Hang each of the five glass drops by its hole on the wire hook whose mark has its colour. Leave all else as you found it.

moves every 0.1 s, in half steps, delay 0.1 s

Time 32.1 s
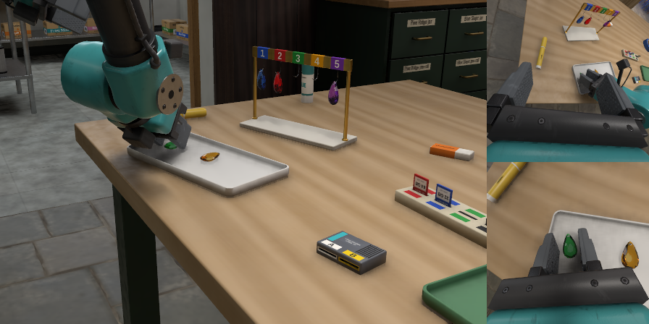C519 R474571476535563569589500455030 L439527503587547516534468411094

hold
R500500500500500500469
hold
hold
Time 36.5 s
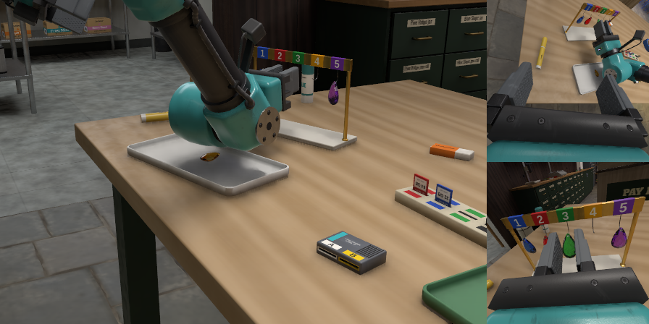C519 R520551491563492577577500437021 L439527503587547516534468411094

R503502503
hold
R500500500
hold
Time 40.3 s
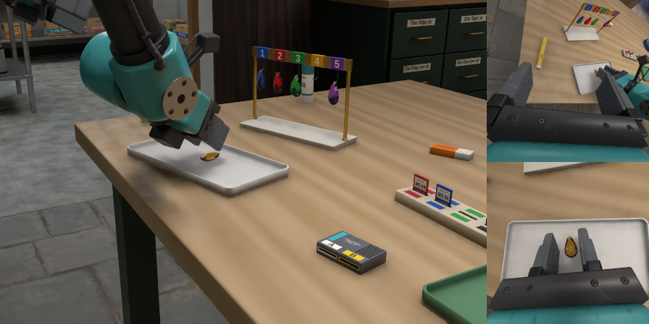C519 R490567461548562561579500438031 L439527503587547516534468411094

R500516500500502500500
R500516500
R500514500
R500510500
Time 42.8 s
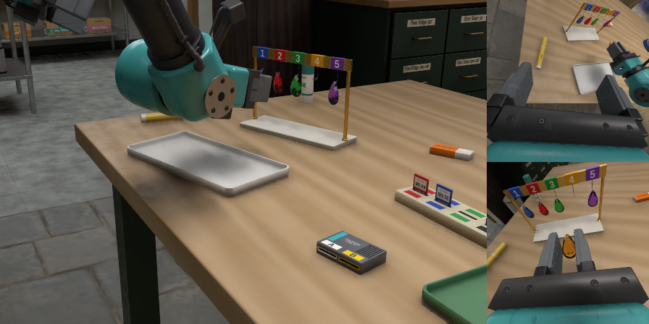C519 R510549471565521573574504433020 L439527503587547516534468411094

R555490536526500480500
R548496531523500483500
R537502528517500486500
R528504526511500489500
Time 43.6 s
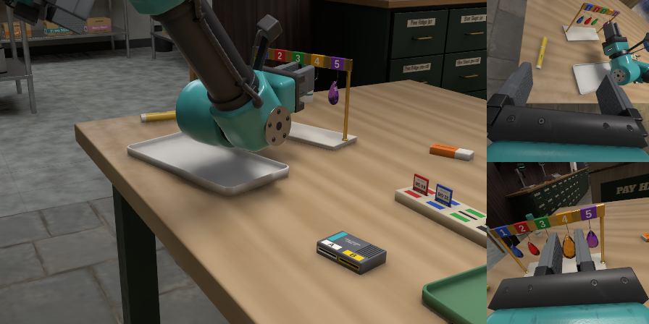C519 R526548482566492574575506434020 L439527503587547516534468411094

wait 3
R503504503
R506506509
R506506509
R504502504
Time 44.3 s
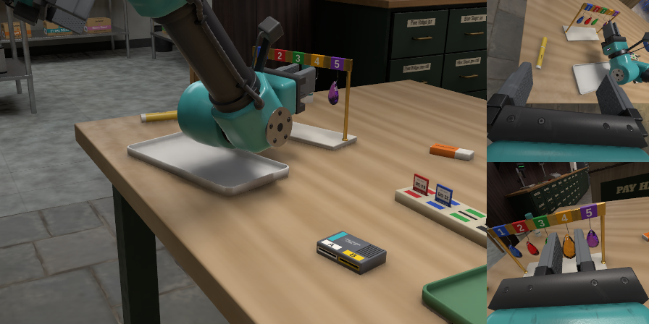C519 R526549483566492574575506434020 L439527503587547516534468411094

R503502503
R504504504
R504506504
R503504503
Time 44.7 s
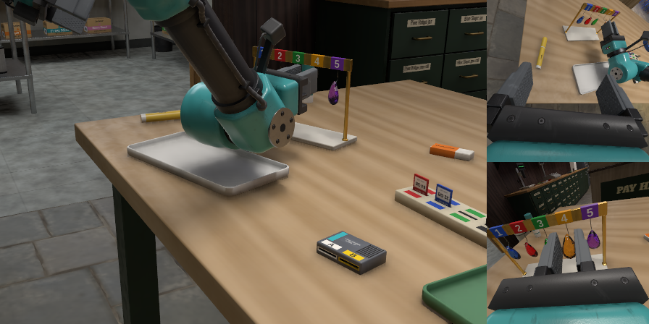C519 R527550484567492574575506434020 L439527503587547516534468411094

R503504503
R504504504
R504504504
R504504504
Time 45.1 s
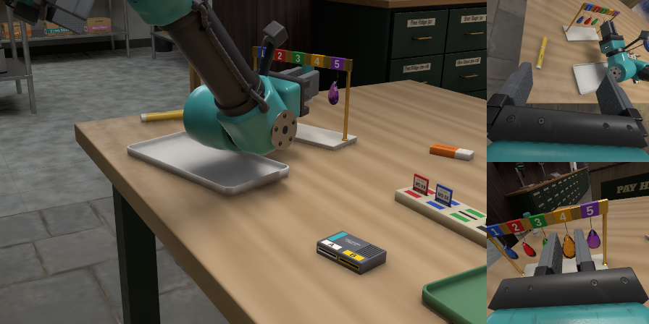C519 R528551485567492574575506434020 L439527503587547516534468411094

hold
hold
hold
R500500500500500500510
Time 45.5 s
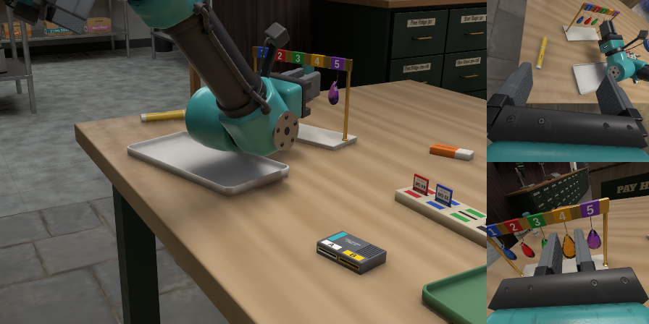C519 R528551485567492574575506434020 L439527503587547516534468411094

hold
hold
hold
R497500497
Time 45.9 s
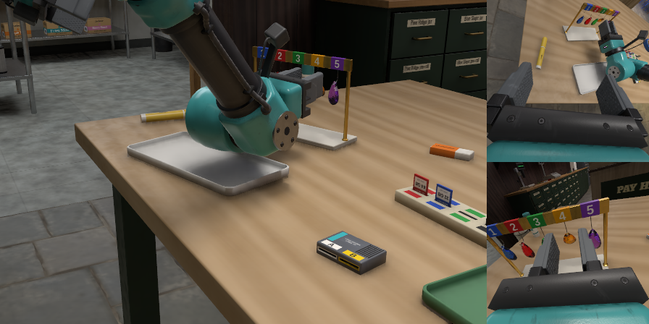C519 R528551485567492574575506434030 L439527503587547516534468411094

R493498493499500501500
R486496483497500506500
R475494472494500508500
R465490462489500511500
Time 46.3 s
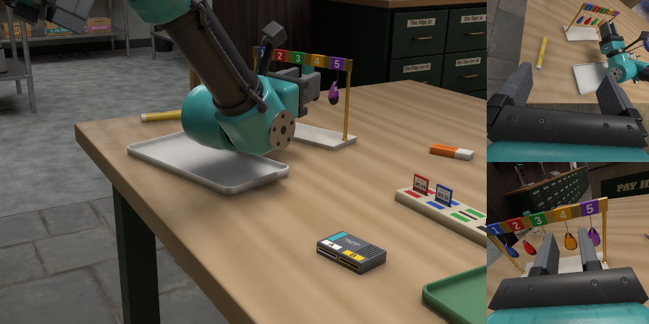C519 R526551482567495574574507434030 L439527503587547516534468411094

R459484453482500513500
R456478450477500511540
R458474455477498508540
R463474463482498507540
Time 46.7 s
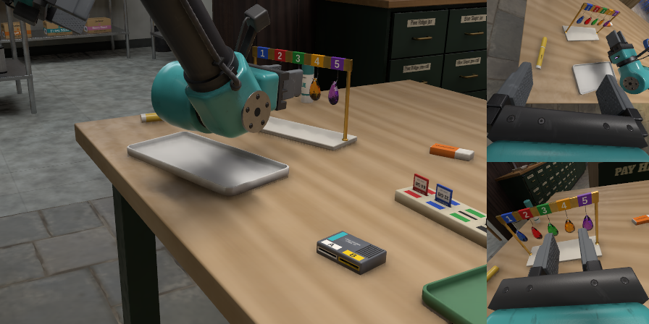C519 R517547472567511574574504433037 L439527503587547516534468411094

R472476469486500506540
R482482479490500504540
R487486487493498501534
R494492494
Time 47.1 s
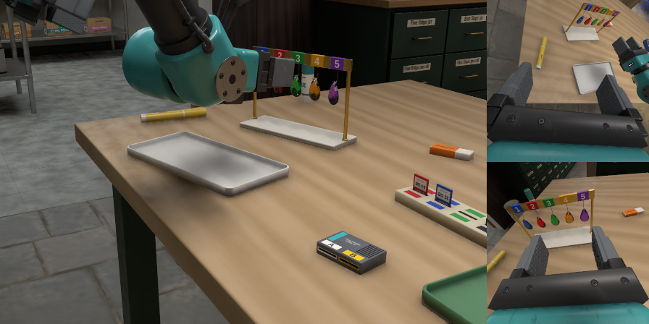C519 R511542466566520573574500433073 L439527503587547516534468411094

R497496497500500500500
hold
hold
hold
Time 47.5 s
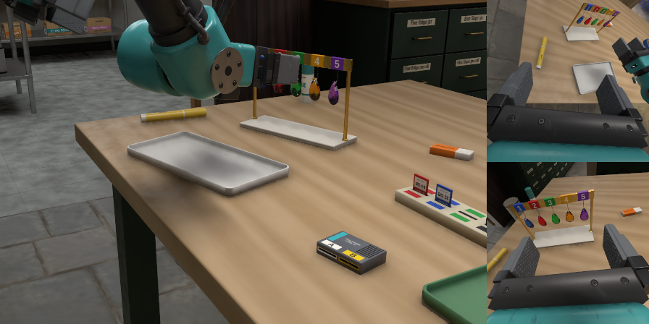C519 R510541465565521573574500433094 L439527503587547516534468411094

hold
hold
hold
hold
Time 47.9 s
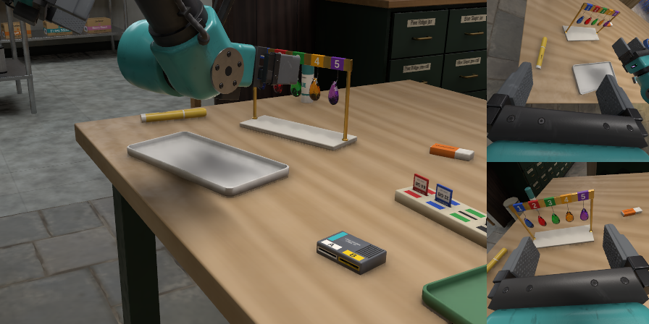C519 R510541466565521573574500433094 L439527503587547516534468411094

hold
hold
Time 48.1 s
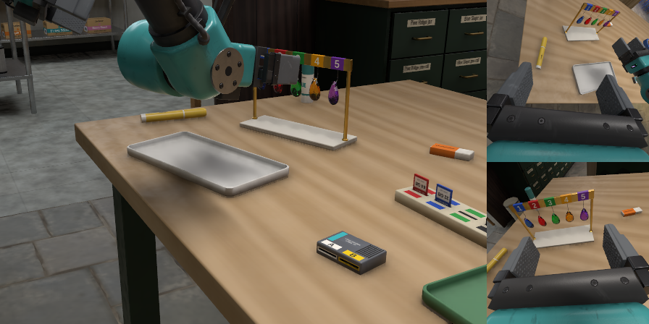C519 R510541466565521573574500433094 L439527503587547516534468411094

hold
hold
hold
hold
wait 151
done
